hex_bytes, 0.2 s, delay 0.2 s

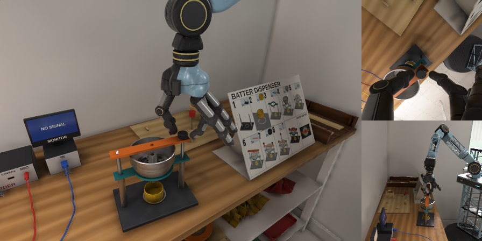R 14 296 501, 0 100 0, 94 0 -35, 35, tips 0 -30 176, 30 124 157, 0 28 178, -30 124 157. Camera 520, 1 47 88, 100 -2 0

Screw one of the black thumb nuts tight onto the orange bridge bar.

8007F980D800800800DDF8008528008008008008007E6800800800800
